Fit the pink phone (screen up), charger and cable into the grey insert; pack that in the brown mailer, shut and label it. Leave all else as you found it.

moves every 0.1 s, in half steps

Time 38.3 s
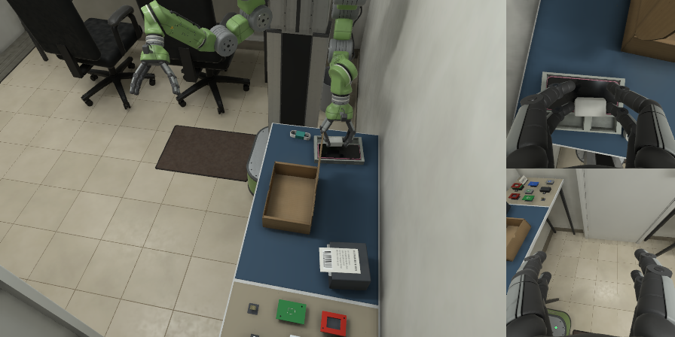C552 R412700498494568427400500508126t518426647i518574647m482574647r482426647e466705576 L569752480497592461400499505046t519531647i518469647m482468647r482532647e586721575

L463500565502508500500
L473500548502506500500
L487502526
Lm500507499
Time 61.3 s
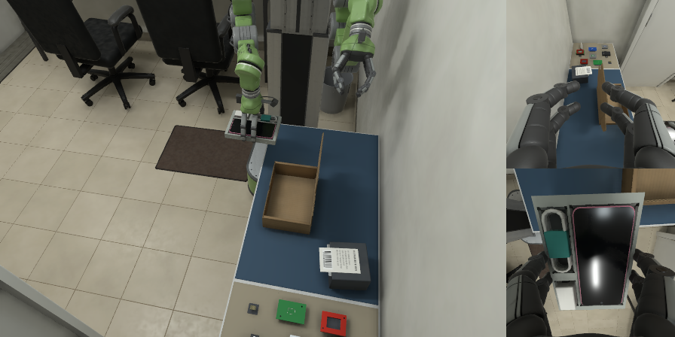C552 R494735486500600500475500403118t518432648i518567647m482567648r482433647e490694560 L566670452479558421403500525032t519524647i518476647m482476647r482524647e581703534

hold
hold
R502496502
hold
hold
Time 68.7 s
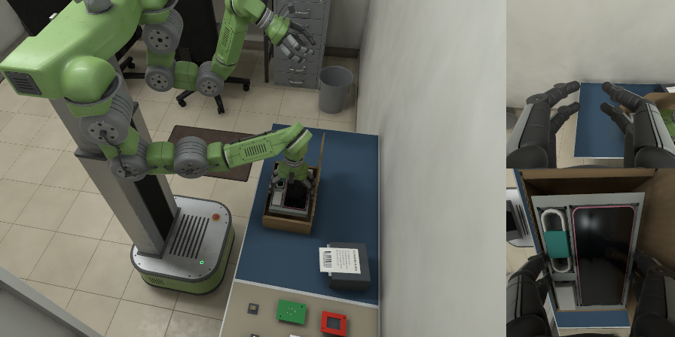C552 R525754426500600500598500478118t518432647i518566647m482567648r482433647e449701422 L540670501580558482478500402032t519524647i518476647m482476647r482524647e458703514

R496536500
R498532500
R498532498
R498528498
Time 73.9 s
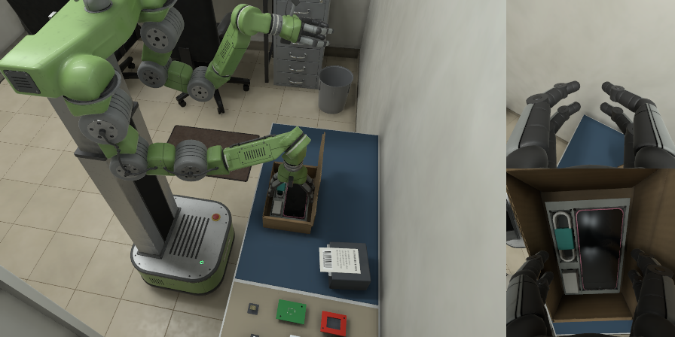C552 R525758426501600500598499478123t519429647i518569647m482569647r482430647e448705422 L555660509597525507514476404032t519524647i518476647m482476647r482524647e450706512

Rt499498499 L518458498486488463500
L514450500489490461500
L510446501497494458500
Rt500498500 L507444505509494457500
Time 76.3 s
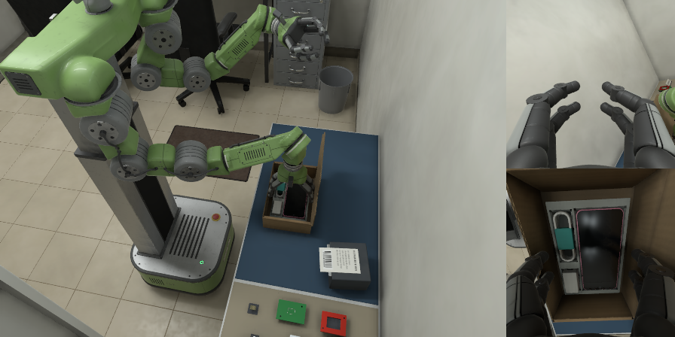C552 R525758426501600500598499478123t519430646i518569647m482569647r482430647e448706422 L544652480558491419434553447032t519524647i518476647m482476647r482524647e445701519

Ri500504499m500503500 L504578534519494556500
Rt500498500i500505499 L503574542517488556500
Rr500497499 L504568548514484553500
Ri500505498 L502564552514480549500
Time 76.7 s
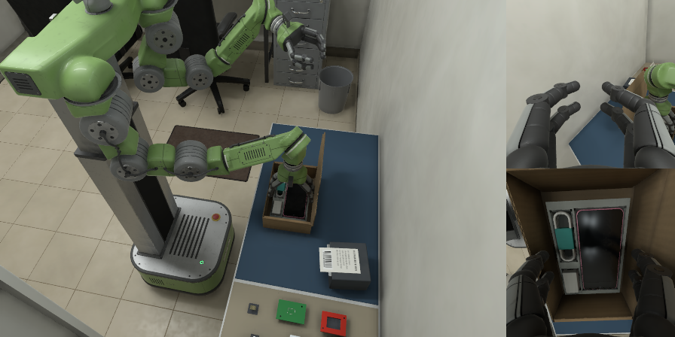C552 R525758426501600500598499478123t519430647i518569648m482570648r482431647e448706422 L545669489562524425422530445032t519524647i518476647m482476647r482524647e447700521

Rm500503498 L501560556512476547500
Ri500506497r500497498 L497554559511474543500
Rt499498499r500496498 L495548561509474539500
Rm500504498 L493540557508474533500
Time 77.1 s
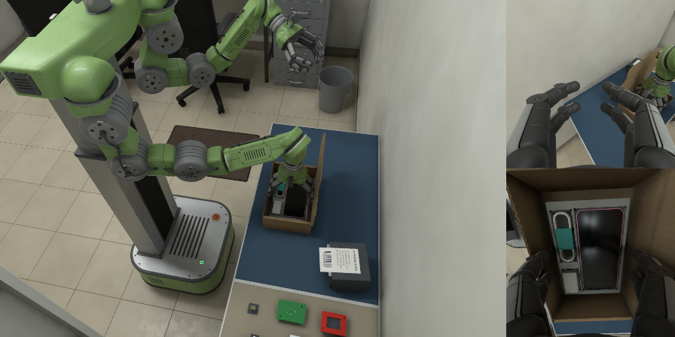C552 R525758426500600500598500478123t519430647i518569647m482570647r482430647e448706422 L545681503564548439427511432032t519524647i518476647m482476647r482524647e448699522

L493534555508474529500
Rt500498499i500507498 L492528551507476525500
Rm500504499 L493524545507478521500
L493520539506480517500
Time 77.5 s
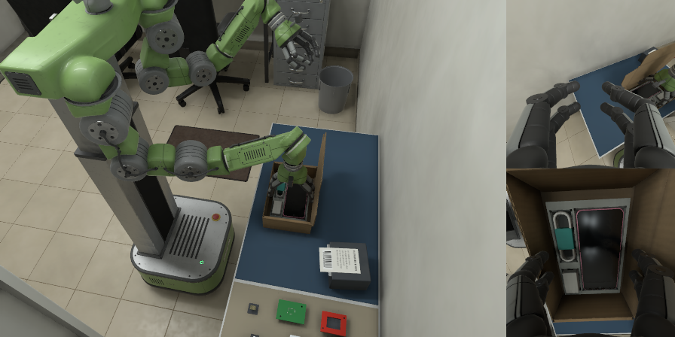C552 R525758426500600500598500478124t518430647i518570647m482570646r482431647e448706422 L544688514563562453439503421032t519524647i518476647m482476647r482524647e449699524

Ri500507497r500495498 L492514531504484514500
L493508523503486510500
L494506515503490508500
L495504509
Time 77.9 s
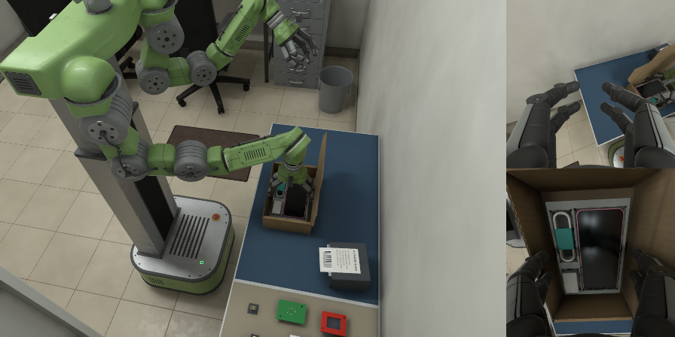C552 R525758426500600499598500478124t518430647i518570647m482571646r482430647e448706422 L543690519563567460446500416032t519524647i518476647m482476647r482524647e449698524

Rt500497499
Rr500494499
Ri500507497
hold
hold
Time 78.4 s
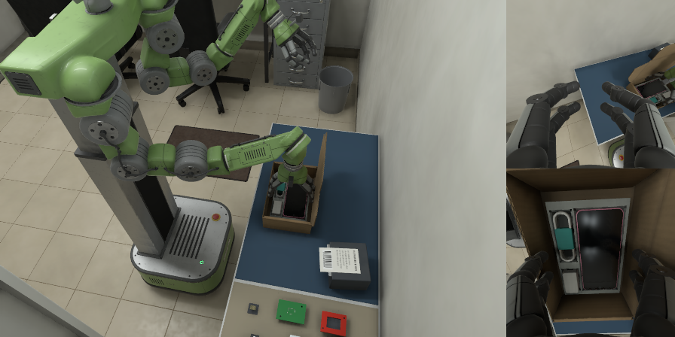C552 R525758426500600499598500478125t518429646i518570647m482571647r482430647e449706422 L543690519562567460446500416032t519524647i518476647m482476647r482524647e449698524

R498500498502500500500
Ri500508497r500495497
R498496500t500503500i500500499m500498500r500499498 L498498496
R498486500t500509500i500492500m500491500r500506499 L501502492502504498500e506508501
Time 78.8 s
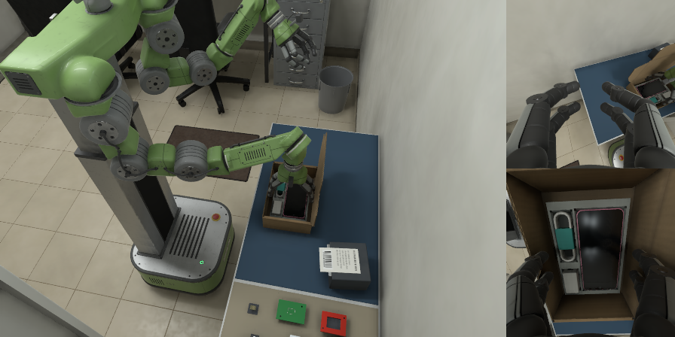C552 R525758426500600500598500478123t518431646i518569646m482570646r482430646e449705422 L543690519563567460446500416032t519524647i518476647m482476647r482524647e449698524

R498472498500500498500t500512500i500487500m500488500r500511500 L505508487504508498500
R496458497500498496500t500510500i500487500m500488500r500513500 L506514481505510495500
R493446495499496492500t500507500i500488500m500488500r500512500 L507518477505514493500
R487436492496494486500t500505500i500487500m500488500r500512500 L511522471507518493500
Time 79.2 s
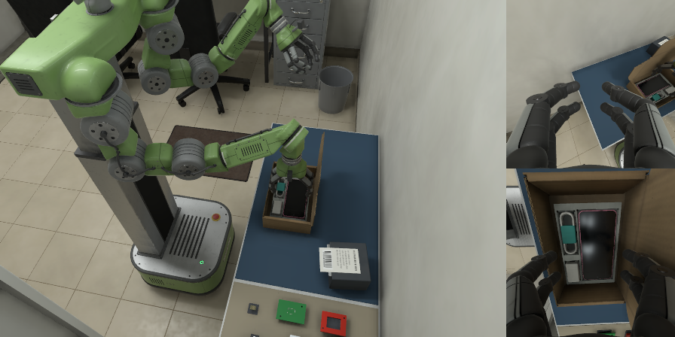C552 R525748426505600499598495480094t518444647i518554646m482554647r482445646e447703422 L545694515561566457439505421032t519524647i518476647m482476647r482524647e450701524

R485432490494492483500t500504500i500487500m500488500r500513500 L512524466509520493500
R482430488493492479500t500506500i500487500m500488500r500513500 L514526464511522491500
R480430486495490474500t500507500i500488500m500488500r500512500 L514526464511522491500
R480430484495488472500t500509500i500488500m500488500r500512500 L516526464509522491500
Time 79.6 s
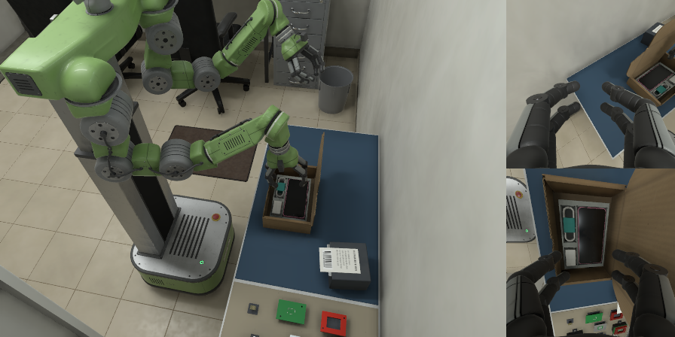C552 R522733423523597496597477488071t518451647i518538646m482540647r482460646e438703421 L549700507558566452427515433032t519524647i518476647m482476647r482524647e452704522

R480430484493488473500t500509500i500488500m500488500r500512500 L516528464509522491500
R480432484493490475500t500510500i500488500m500488500r500512500 L516528464511522491500
R482432486493490475500t500510500i500495500m500489500r500511500 L514528464511522491500
R488434485495490472500t500512500i500495500m500495500r500505500 L514526464509522491500
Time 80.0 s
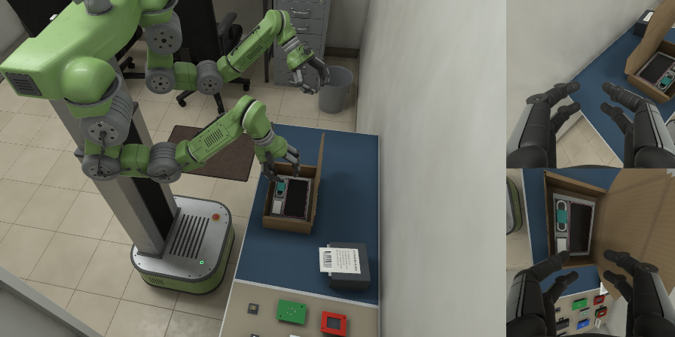C552 R519718420542591494591458497048t518463647i518527646m482526647r482473646e430705421 L552706499554566448419525447032t519524647i518476647m482476647r482524647e455707521

R494436487495490472500t500512500i500497500m500496500r500504500 L516528464509522491500
R505440489497490472500t500505500i500499500r500501500 L516528464511522491500
R517446492497490472500t500506498i500488497m500487497r500513497 L516528466511522491500
R529454492498492470500t500503500i500499500m500499500r500501500 L514526466509522491500
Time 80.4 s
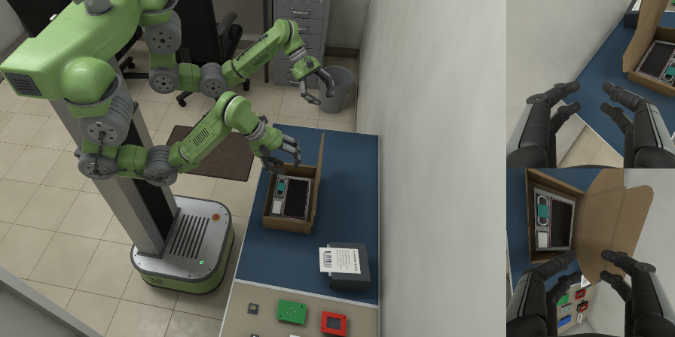C552 R522706418560580495580440504032t518473646i518521645m482519646r482480645e427707420 L556712492549567445413534463032t519524647i518476647m482476647r482524647e459709519

R538456495500492470500t500504499i500496499m500496499r500504499 L516526464509520491500
R548462496502494469500t500510498i500489497m500490497r500510497 L516528464511520491500
R556466497502494469500t500500501i500501500m500502500r500499500 L514528464511522491500
R558470499502494469500t500499502i500505502m500506502r500495502 L514526464509522491500
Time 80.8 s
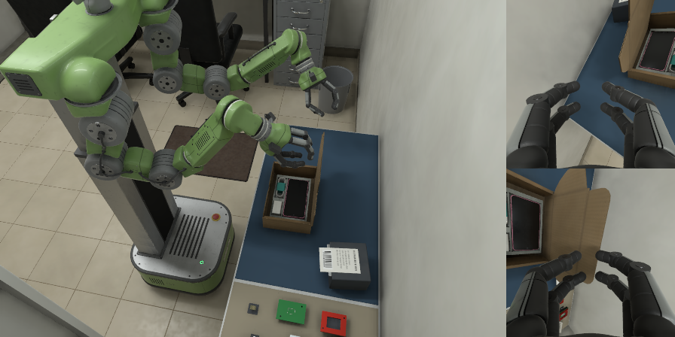C552 R533698417576565499565424507023t518478646i518517645m482516645r482483645e430711419 L560718484544568442411541481032t519524647i518476647m482476647r482524647e462710517

R561470501504494469500t500496502 L516526466509522491500
R561470501504494469500t500499500m500505501r500495501 L514526466509520491500
R559472501503494471500 L512524468509520493500
R550476500503494473500i500501500r500499500 L511520473507516493500
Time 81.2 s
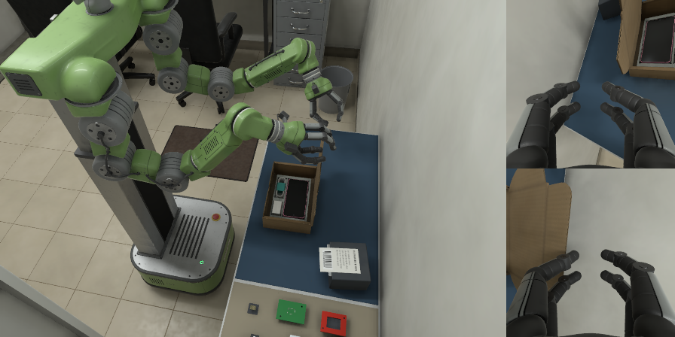C552 R547691417588548504547412508031t518476647i518523647m482523647r482477646e434713418 L563724477539570440412547497032t519524647i518476647m482476647r482524647e467710515

R542480499503496477500 L510516479507514493500
R532484500502498484500 L504510485505510495500
R520488502503498488500 L503506488504506498500
R508494501
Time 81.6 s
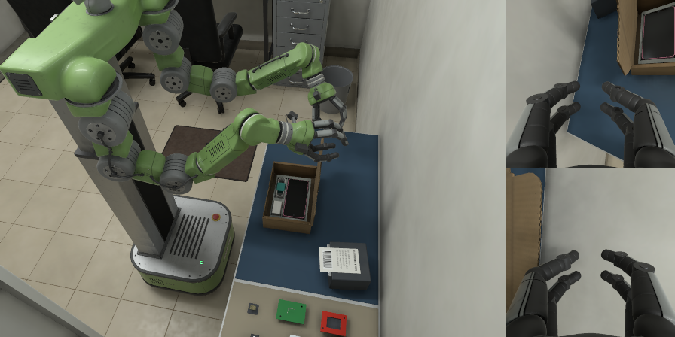C552 R553688417592538507537408507032t518476646i518524647m482524647r482476647e437714417 L565727473538571440413550504032t519524647i518476647m482476647r482524647e469710514

hold
hold
hold
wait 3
L498498502
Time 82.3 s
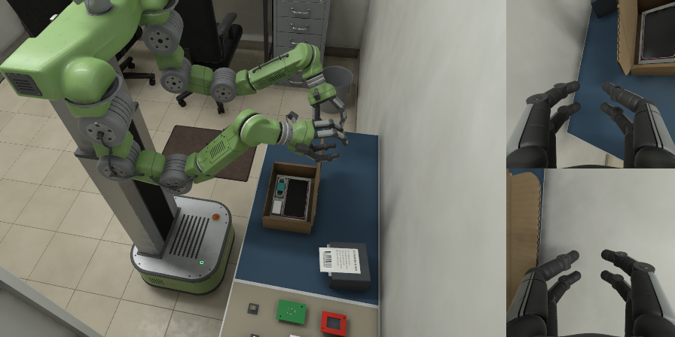C552 R554688417592538507537407507032t518476646i518524647m482524647r482476647e437715417 L565727474538571440413550504032t519524647i518476647m482476647r482524647e469710514

hold
hold
R498500500
R500514502498500500500
R502526504498498500500
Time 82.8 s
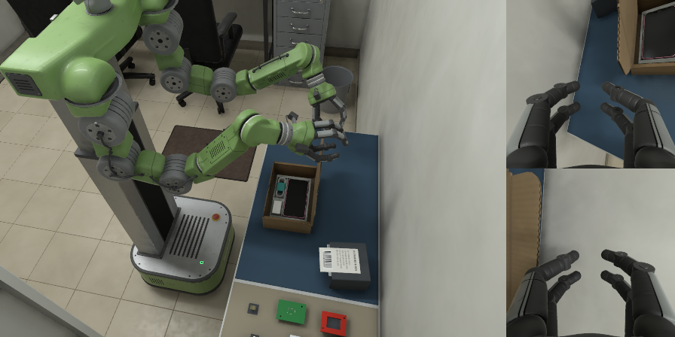C552 R554689418592538507537408507032t518476646i518524647m482524647r482476647e437715417 L565727474538571440413550504032t519524647i518476647m482476647r482524647e469710514

R495526505
R484520504
R478516503
R476514503
